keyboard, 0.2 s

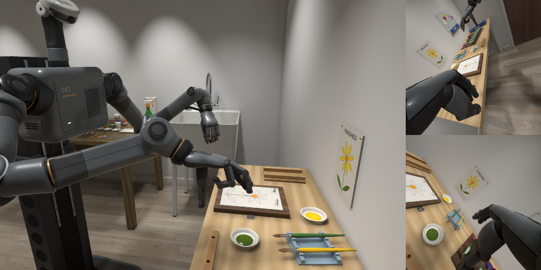R 48 308 535, 32 93 -20, 95 -30 11, 96, tips 17 -13 122, 29 106 123, 6 107 125, -13 40 67. L 18 347 1119, 0 100 -1, -38 1 92, 14, tips 16 -31 124, 25 -62 125, 6 -62 125, -14 -62 121. Base. Camera 487, 0 28 96, 100 2 0

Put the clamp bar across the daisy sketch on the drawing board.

R> a17 f34 w4 i8 e7 j7
